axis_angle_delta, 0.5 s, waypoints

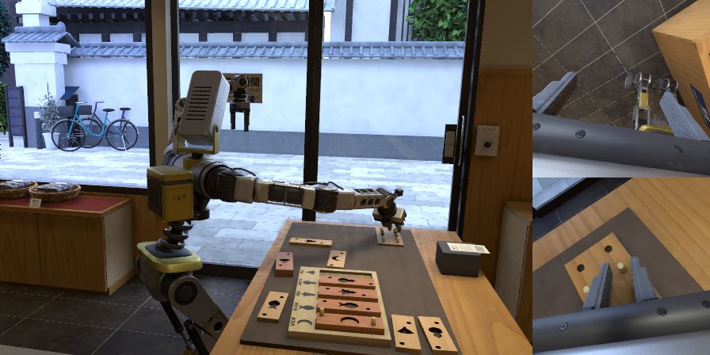R 707 -335 882, 66 27 -70, 38 -93 0, 26. L 432 377 1220, 0 0 -100, 0 -100 0, 110. Base. Camera -669 -1504 1403, 55 82 -19, 83 -55 2

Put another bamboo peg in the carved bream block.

right position: 0.0 0.0 0.0; gripper: 0.0
left position: 0.0 0.0 0.0
base: 0.0 0.0 0.0
